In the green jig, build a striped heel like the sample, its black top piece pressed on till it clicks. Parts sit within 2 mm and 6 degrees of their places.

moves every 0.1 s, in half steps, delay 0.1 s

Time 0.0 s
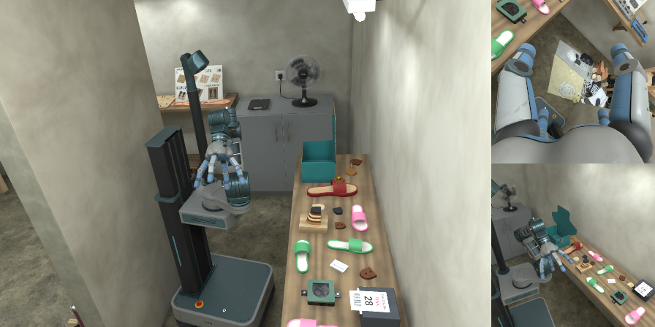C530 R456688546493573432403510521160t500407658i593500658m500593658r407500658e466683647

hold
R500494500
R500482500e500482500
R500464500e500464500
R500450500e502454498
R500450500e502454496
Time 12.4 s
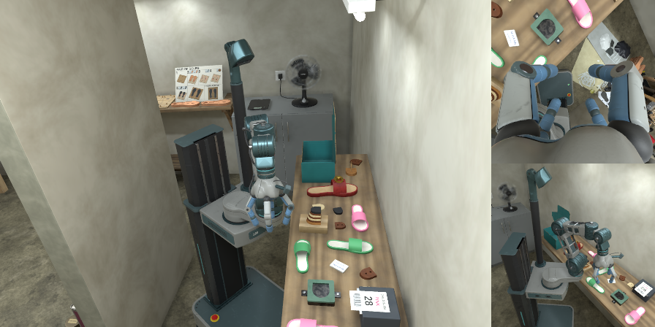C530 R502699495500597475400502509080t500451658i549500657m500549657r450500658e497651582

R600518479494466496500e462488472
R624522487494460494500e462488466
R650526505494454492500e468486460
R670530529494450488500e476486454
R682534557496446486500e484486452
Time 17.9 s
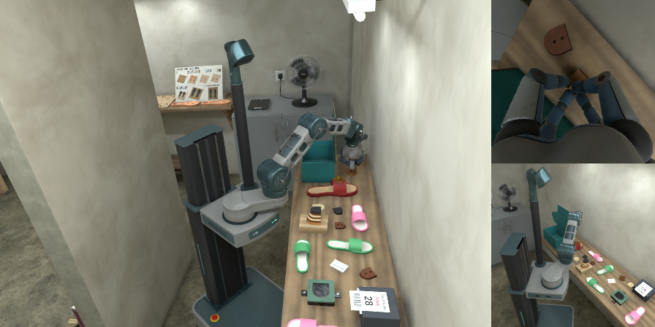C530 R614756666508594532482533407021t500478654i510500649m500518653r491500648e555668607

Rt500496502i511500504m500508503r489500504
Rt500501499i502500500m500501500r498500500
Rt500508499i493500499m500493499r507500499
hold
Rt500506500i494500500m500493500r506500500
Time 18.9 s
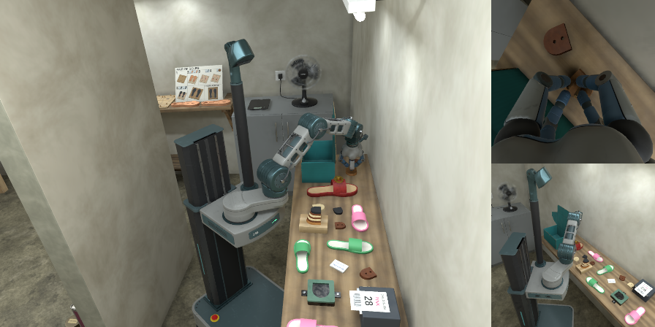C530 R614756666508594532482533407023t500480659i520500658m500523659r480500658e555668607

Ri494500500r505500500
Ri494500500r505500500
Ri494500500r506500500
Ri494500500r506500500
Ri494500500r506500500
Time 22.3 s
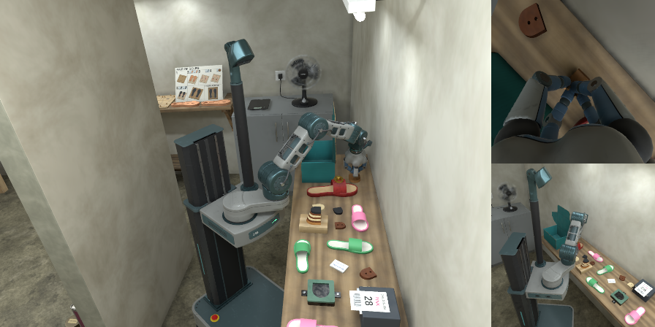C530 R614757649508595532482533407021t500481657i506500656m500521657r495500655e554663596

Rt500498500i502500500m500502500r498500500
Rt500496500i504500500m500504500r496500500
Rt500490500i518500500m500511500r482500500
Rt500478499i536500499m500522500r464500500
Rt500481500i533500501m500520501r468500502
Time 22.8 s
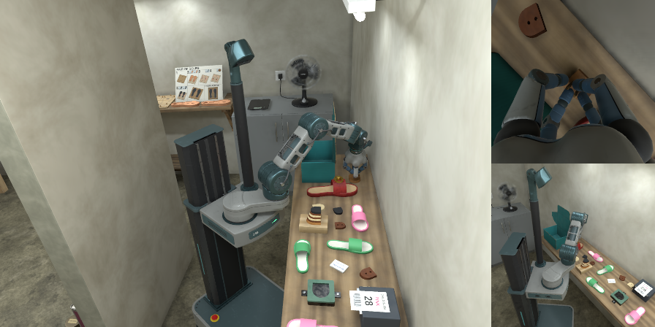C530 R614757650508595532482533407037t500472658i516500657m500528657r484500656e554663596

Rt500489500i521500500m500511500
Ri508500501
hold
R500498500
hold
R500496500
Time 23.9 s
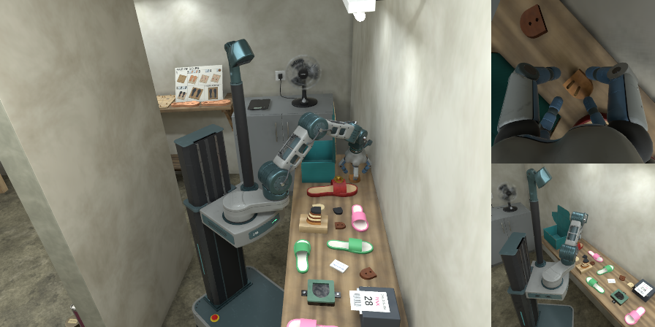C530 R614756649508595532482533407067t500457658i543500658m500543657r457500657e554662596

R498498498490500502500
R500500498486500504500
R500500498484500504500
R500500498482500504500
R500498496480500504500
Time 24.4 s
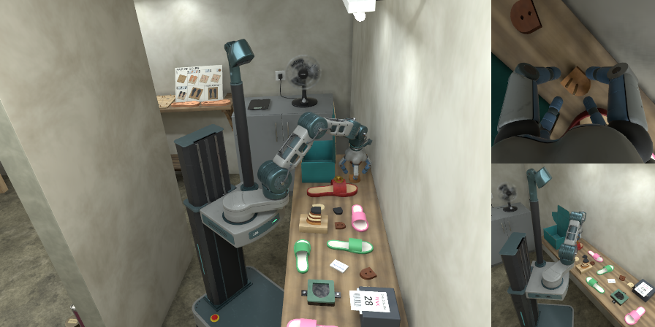C530 R614755649505598521481522404067t500457658i543500658m500543657r457500657e554663600

R500498496480500504500
R498500498482500504500
R498500498484500504500
R500500498484500504500
R500500498486500504500
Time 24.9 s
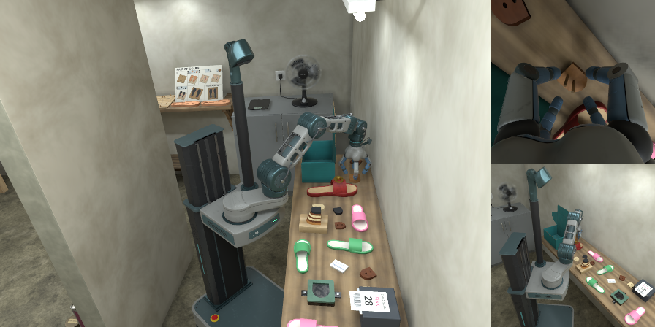C530 R614755647502600506480506402067t500457658i543500658m500543657r457500657e555667607

hold
R498500498496500500500
hold
hold
hold
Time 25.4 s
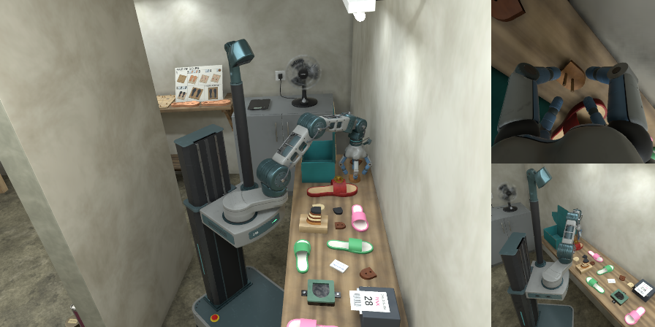C530 R614755647500600500481500402067t500457658i543500658m500543657r457500657e555669610

R502514502500496500500t500505500i495500500m500495500r505500500
R502526502500494502500
R502526502t500505500i495500500
R500518502500498500500t500505500i495500500m500496500r505500500
R500512502t500505500i495500500m500496500r504500500
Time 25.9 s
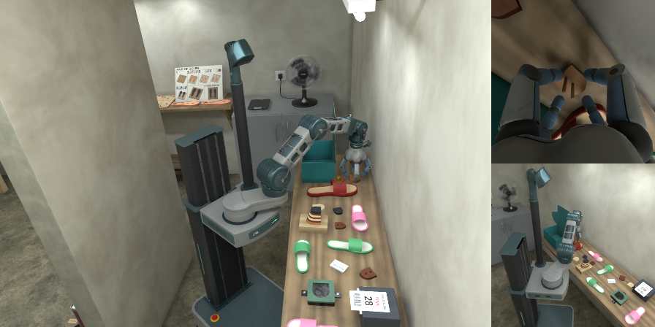C530 R614760647500600500483500401057t500463658i538500658m500538657r462500657e556671611

R500510500t500505500i495500500m500496500r504500500
R500506498t500505500i495500500m500496500r504500500
R500506498t500505500i495500500m500496500r504500500
Rt500505500i495500500m500496500r504500500
R498506500t500506500i495500500m500495500r504500500
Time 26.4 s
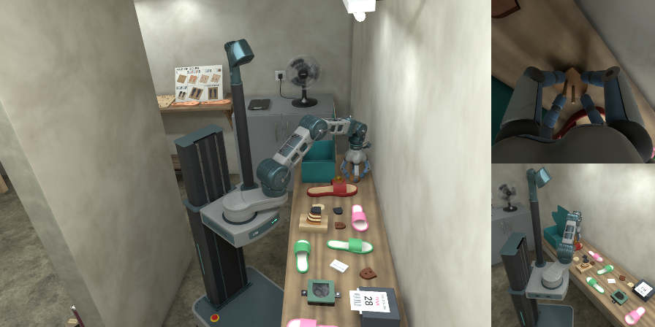C530 R614761648500600500484500401045t500469658i531500658m500534657r468500657e557672612

R498508498t500506500i494500500r504500500
Rt500501500i494500500m500495500r504500500
Rt500500499i494500500m500500499r504500500
Ri499500500m500500499r504500500
R498510498t500506498i493500497m500493498r505500498
Rt500513495i483500492m500483494r516500493
Rt500519492i473500486m500473488r525500487
R498498498t500520491i471500485m500471487r527500486
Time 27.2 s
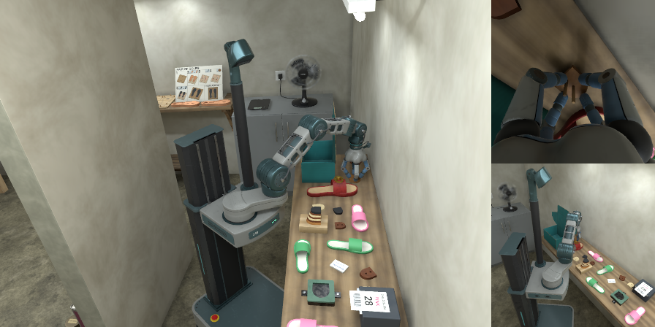C530 R614761648501600500484500401040t500472658i527500658m500531657r472500657e556671612

R498478496
R498448484502498496500
R496420460504496490500m500471486
R491408434506496486500
R487412414508496482500
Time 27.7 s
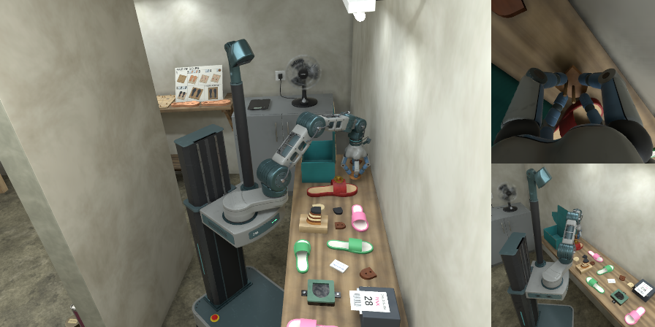C530 R614752644504600501485502401040t500472658i527500658m500531658r472500657e553665607

R483426400508496480500
R479444390506496480500
R477464382506496480500
R475482376504498482500
R471498374502500484500
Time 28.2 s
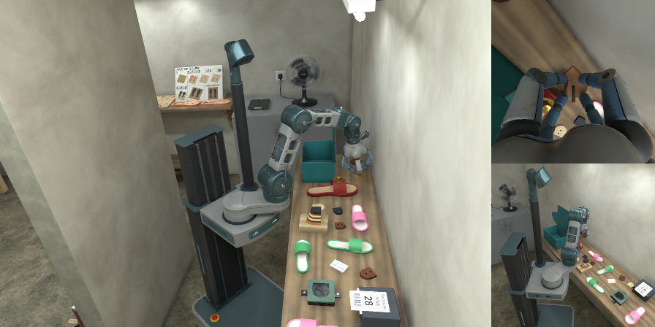C530 R610735618522597509490511401040t500472658i526500658m500531658r472500657e534647583

R467512376500500486500
R463520376498500490500
R461524376496502492500e449492434
R455524378494502494500
R449522380492502496500
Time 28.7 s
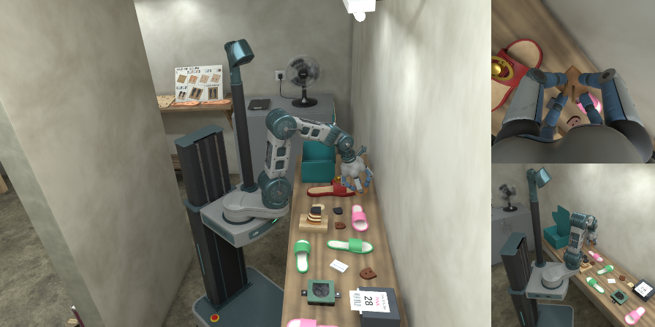C530 R603737588533594509492513401040t500472658i526500658m500531658r472500657e518642563

R443518382492502500500
R439516384492502502500
R437512385490502504500
R435510387490502508500
R433508387492504512500
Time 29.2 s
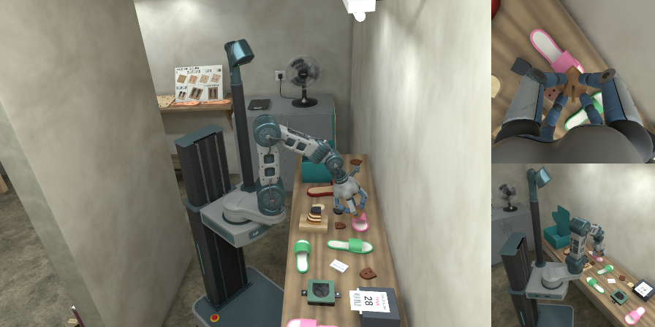C530 R587742554535594502490505401040t500472658i526500658m500531658r472500657e504641551

R433508387492504514500
R433508387492502514500
R435510387494502516500
R435510385498504518500
R435508385500504520500
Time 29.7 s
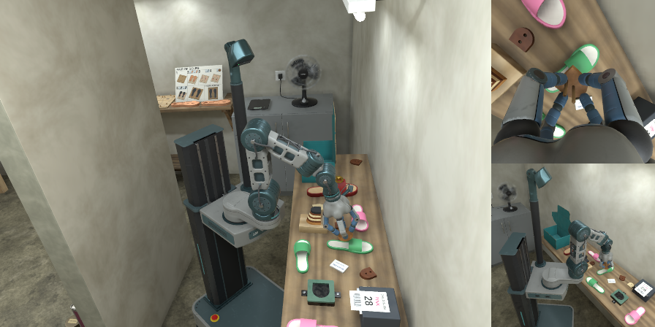C530 R569744524524597495488497401040t500472658i526500658m500531658r472500657e496641544

R433506385500504518500
R435506385502504518500
R435506385504504516500
R435506387504504516500
R437510393504502514500
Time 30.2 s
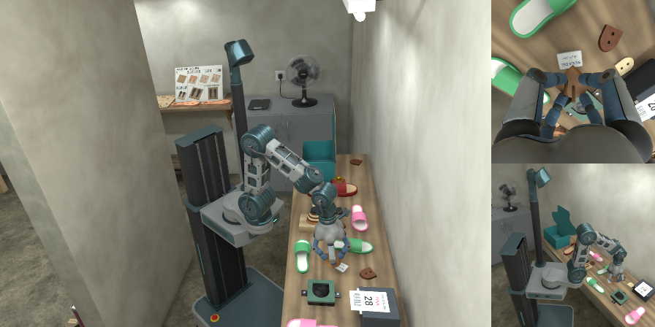C530 R554746497510599496486497401040t500472658i526500658m500531658r472500657e498642532

R445518408504502510500
R459526432504502508500
R478532464
R492528486
R498514498
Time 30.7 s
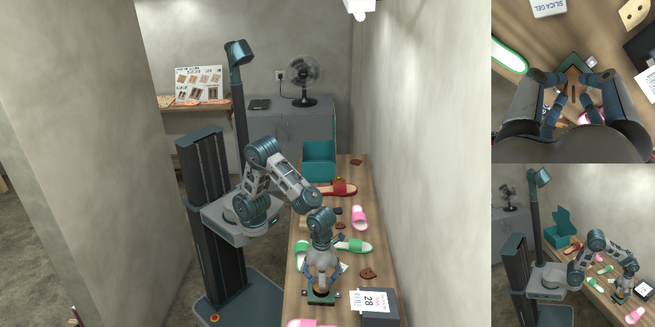C530 R540752473500600500484500401040t500472658i526500658m500531658r472500657e501646518

hold
hold
hold
hold
R500502502
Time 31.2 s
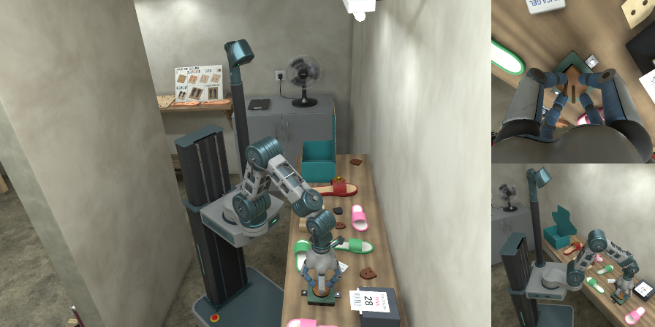C530 R539754473500600500484499401040t500472658i526500658m500531658r472500657e501646517

R500504504502500498500
R500506504
R498506502
R500508502
R500508500
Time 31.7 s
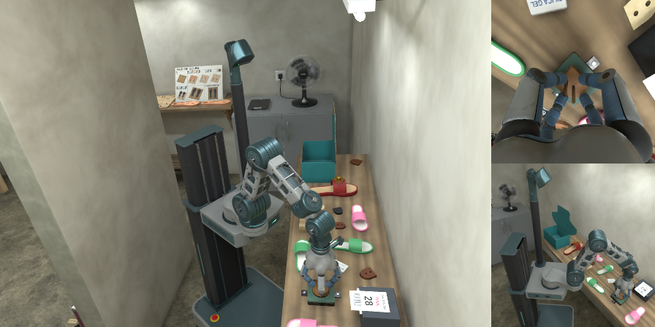C530 R539755474500600500484501401040t500472658i526500658m500531658r472500657e501646517

R500510500
R500512500
R500514500
hold
hold
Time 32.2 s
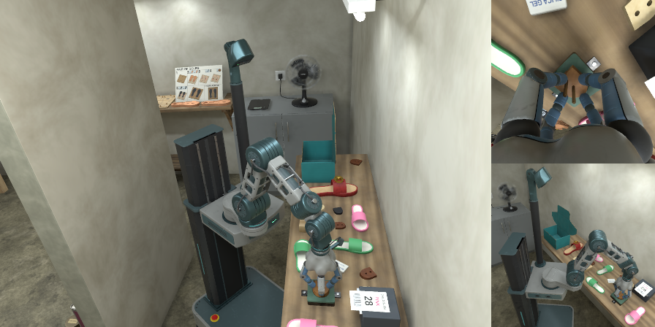C530 R539756474501600501484501401040t500472657i526500658m500531658r472500657e501646516

R500506500
R500498500
R500494500
R500490500
hold
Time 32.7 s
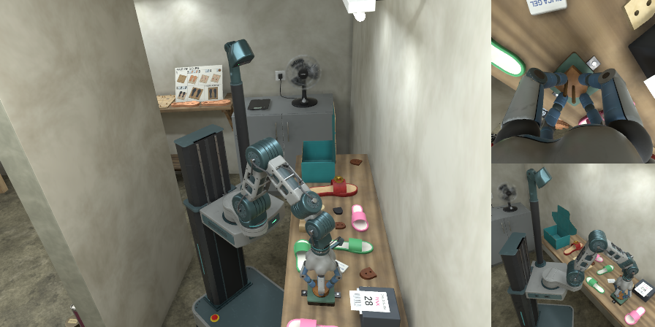C530 R539755474500600501484501401040t500472657i526500658m500531658r472500657e501646516

R502496500
hold
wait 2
R498502500
R496504498500502502500
R496506498
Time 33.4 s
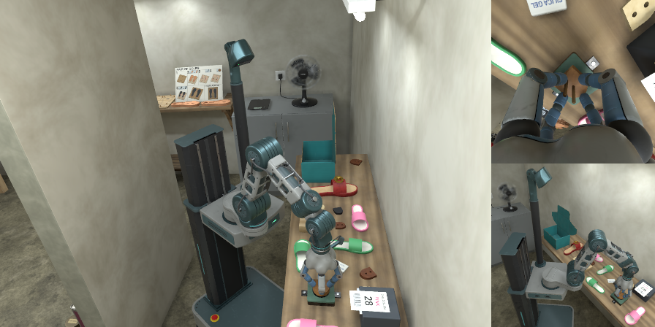C530 R539754474500600500484500401040t500472657i526500658m500531658r472500657e501646517

R500510500
R500512500
R500512500
hold
hold
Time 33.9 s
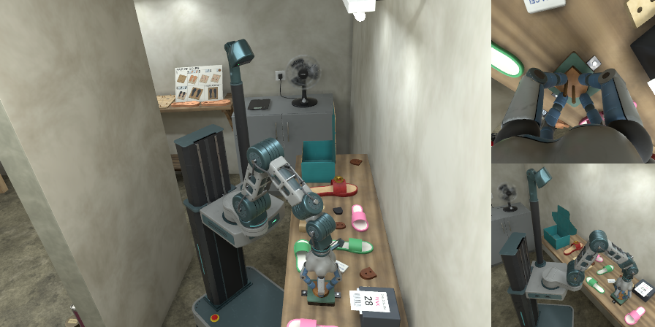C530 R539757473499600500483500401040t500472657i526500658m500531658r472500657e502647516

R500500500500500500500
R500498500t500513494i480500490m500479491r519500491
Rt500501498i497500497m500494497r504500497
R500496500t500492500i509500500m500504500r492500500
R500494500t500490500i511500500m500506500r490500500e490500498
R500486500t500490501i511500501m500507500r490500501
R498460500t500496500i505500500m500504500r495500500
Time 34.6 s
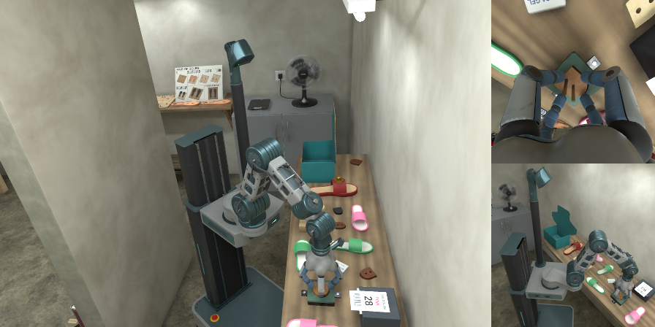C530 R539756473500600500483500401051t500464657i534500658m500535658r465500657e501647516

R500436500t500500501m500501500r499500500
R500432500t500501500
R502446500t500501500
R500470500
R500488500
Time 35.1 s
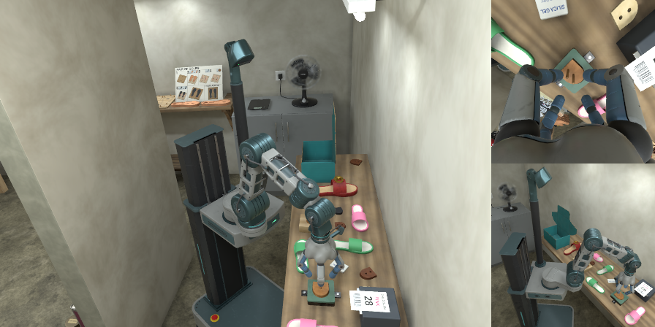C530 R539742473500600500483500401055t500463658i537500657m500537657r463500657e496644521

hold
hold
hold
R516496524500496500500t500512500i488500500m500488500r511500500
R536492550500490500500
R555490578500486500500t500512500i488500500m500488500r512500500
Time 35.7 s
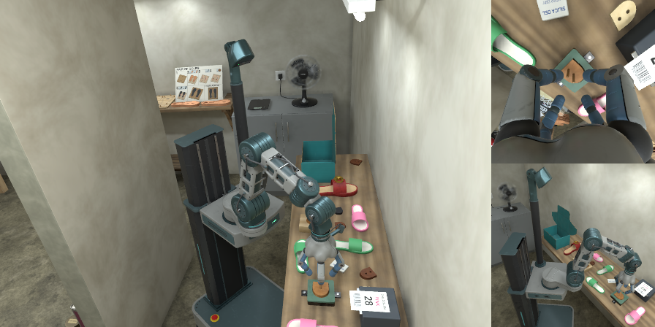C530 R540741475500600500484500401050t500466658i535500658m500535658r465500657e496644522

R565490597500484496500t500513500i488500500m500487500r512500500
R569492609500482492500t500512500i488500500m500488500r512500500
R569494613498480486500t500506500i489500500m500492500r512500500
R569498615498482482500t500505500i494500500m500494500r505500500
R567500615498482480500t500502499i498500499m500498499r501500499
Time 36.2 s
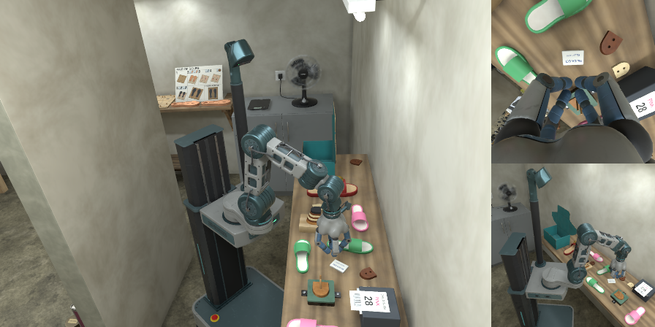C530 R556739500505600499499499400012t500485658i516500658m500516658r483500658e498642534

R565502617500482478500t500507497i493500496m500491496r507500496
R563504617500482476500t500501500i499500500m500498500r502500500
R563506615498482476500
R565504615498482478500
R565504617500480480500e522500518
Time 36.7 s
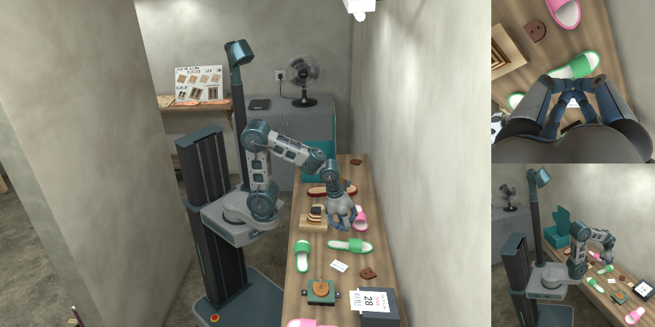C530 R574740530525597500515496401006t500488657i513500657m500513657r487500657e496641544

R565504615500480482500e532498518
R565502615502480484500
R567502615502482486500
R567500617504482488500
R565500617504482490500
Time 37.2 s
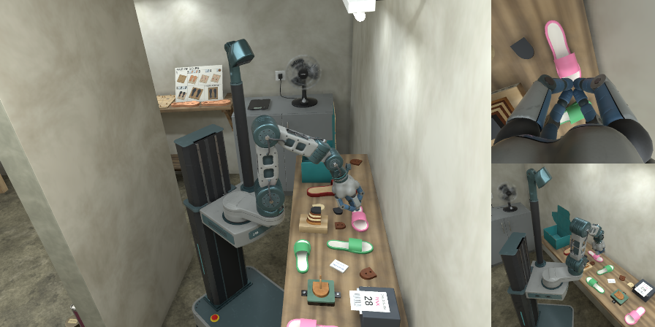C530 R591740561538592505531493405006t500487658i513500658m500513658r487500658e506641551

R561500616506482494500
R559502618506482496500
R557502618506484496500
R553502620506486498500
R547502622508488500500
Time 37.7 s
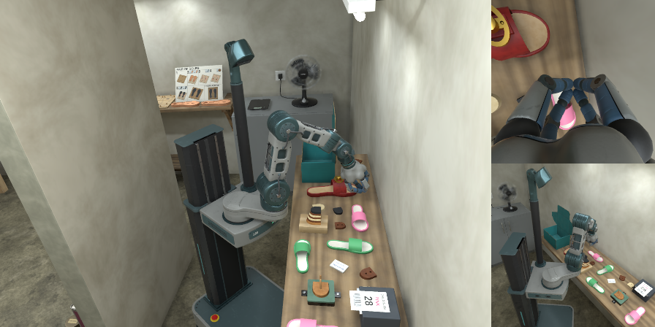C530 R607741593541590516545495411006t500487658i513500658m500513658r487500658e523643563

R541504624510490500500
R537504626510490502500
R533506628510492504500
R527508628510494506500
R523510628512496506500
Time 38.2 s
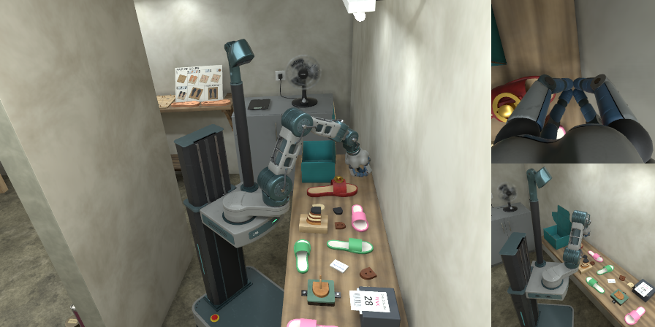C530 R617742623537589525553502415006t500487658i513500658m500513658r487500658e537649580

R521512628514496508500
R519514626516496512500
R517516624520496514500
R515518620522496516500
R513518608522496516500
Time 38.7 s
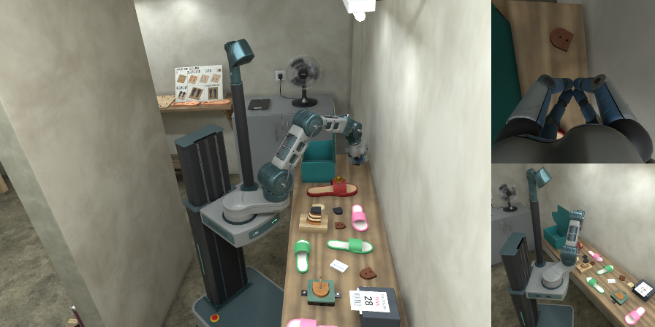C530 R622745660526589538555519419006t500487658i513500658m500513658r487500658e550660598

R511516592520498514500
R509512566516498510500
R506508542512498508500
R504504518
hold
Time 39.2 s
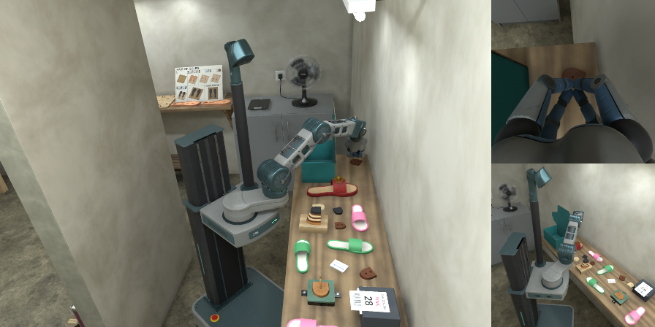C530 R624749683514585551554537424006t500487658i513500658m500513658r487500658e560675608

hold
R500498498502500500500
hold
hold
R506520516
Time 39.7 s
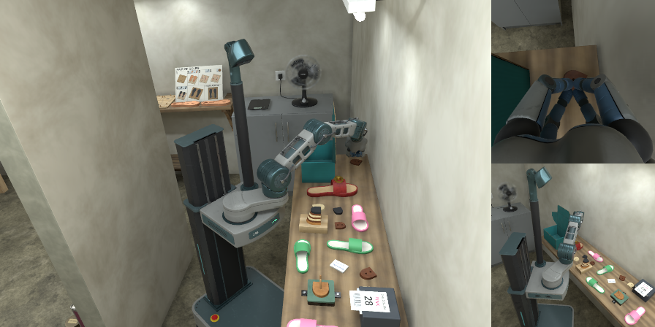C530 R624749683514584553553538425006t500487658i513500658m500513658r487500658e561675608

R510540532
R510552536
R508546526
R506536514
R502524508
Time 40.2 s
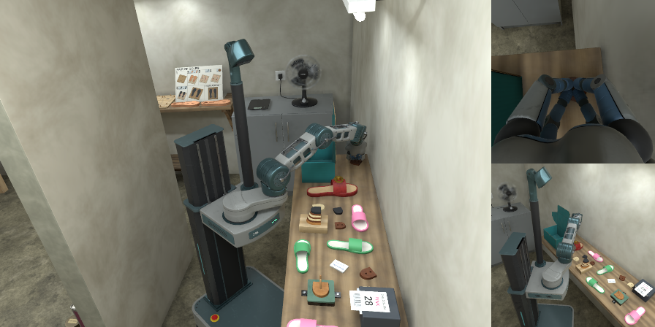C530 R626758689514584552553538425006t500487658i513500658m500513658r487500658e563684614

R500514504
R498510498
R494510484498500500500m500501500
R490510468494502502500
R486508452492502504500
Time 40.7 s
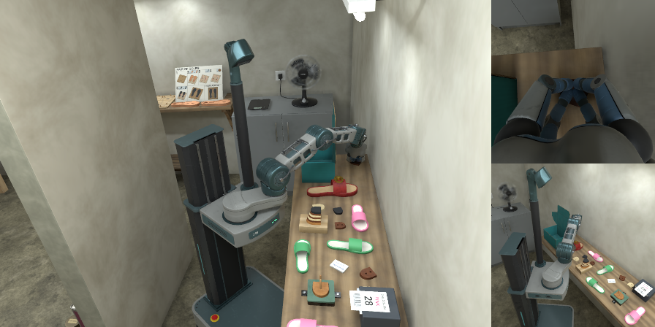C530 R626761690514584553554538425005t500487658i513500658m500511657r488500657e563685614

R482508442490502504500m500502501
R481508436488502504500r498500501
R479508430486502506500m500503502r498500502
R479508426486504506500
R477508426486504506500
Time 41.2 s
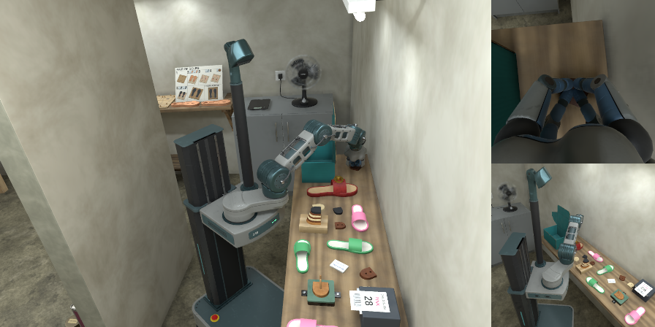C530 R622761676514588546552533421005t500487658i513500658m500511657r489500657e560676607

R477510424486504506500r497500502
R479510428488502506500m500504502
R481510432488502506500m500503502r496500502
R481510436488502506500m500504502
R482510444488502506500
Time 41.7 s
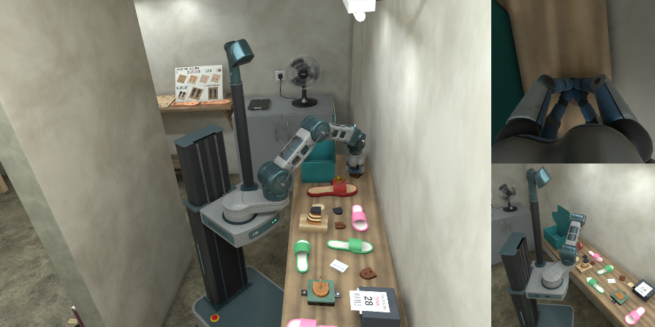C530 R617761659512592538549528417005t500487658i513500658m500511657r489500657e557667599

R486508456
R492498472494502504500r495500502
R496488486496502502500
R498488496m500504501
Rm500500499r501500500
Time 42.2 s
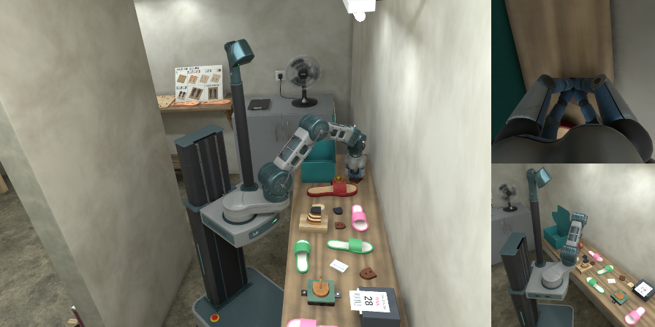C530 R614760649510594531547523415008t500487658i513500658m500514659r485500659e555664595

Rm500498499r502500499
Rr503500499
Rr502500499
R500496500498498500500t500489499i511500499m500510499r490500499
R500492500496494500500t500479499i523500499m500523499r477500499
R498490500494492500500t500473500i527500500m500527500r473500500
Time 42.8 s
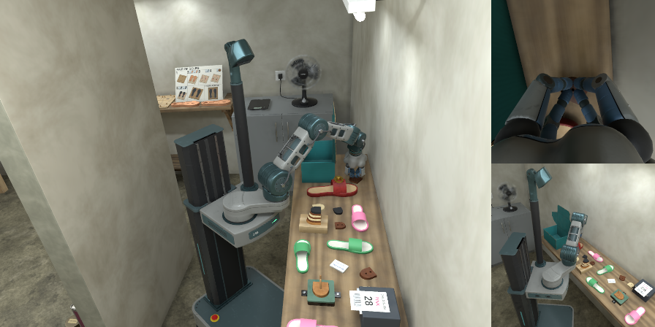C530 R614759649510595531547523415010t500485658i515500658m500515658r485500658e554663595

R498492498492490500500i519500500
R500494500490488500500m500510500r490500500
R500494500488486500500
R500496500488486500500
R500494500488484500500
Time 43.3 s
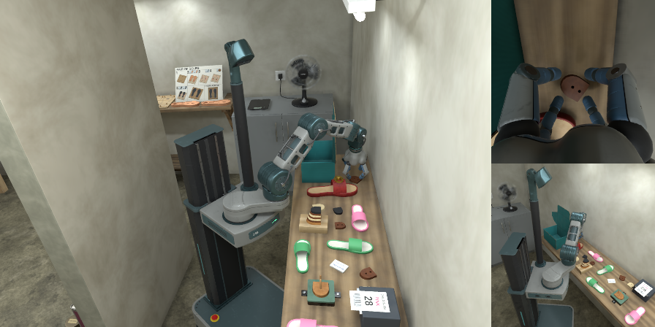C530 R614757648507597523557515419063t500459658i541500657m500541658r459500658e554664598

R500496498486484500500
R500498498486484500500
R500500500486484502500
R500500500488482502500
R500500500488484502500
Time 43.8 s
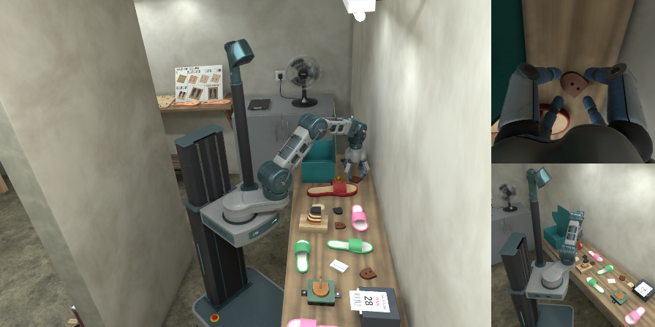C530 R614756648504599513568507427064t500458658i541500657m500541658r459500658e555666602

R500500498488484502500
R500500500488486502500
R500500500490488502500
R500500500492488502500
R498500500492490502500
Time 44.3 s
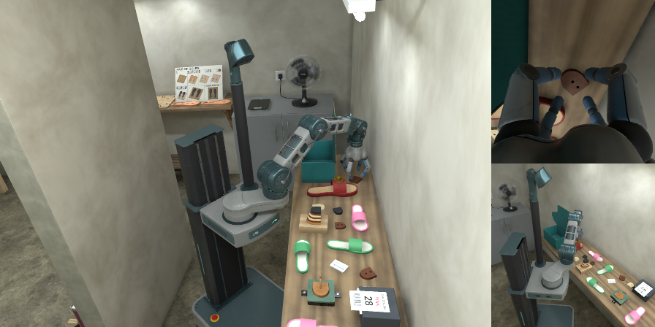C530 R614756647501600504577502436064t500458658i541500657m500541658r459500658e556669607

R498500500494494502500
hold
hold
hold
hold
R500514498500508498500t500505500i495500500m500495500r506500500
